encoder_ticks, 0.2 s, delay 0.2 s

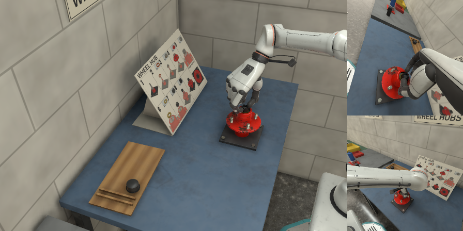R joints 31 8 100 9 95 -132, 518 -122 134, -1 1 -100, 45 89 0, 14, tips 24 41 155, 24 91 157, 9 62 105, -14 57 93, -30 56 84. Torso joints 364. Base. Camera 263 965 1015, 36 -68 -64, -90 -44 -3
2402,2135,3182,2153,3129,542,14,24,41,155,24,91,157,9,62,105,-14,57,93,-30,56,84,364,0,0,2048

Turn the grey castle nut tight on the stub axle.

2403,2131,3189,2159,3118,553,0,24,44,153,25,83,155,9,62,103,-14,57,93,-30,56,83,364,0,0,2048
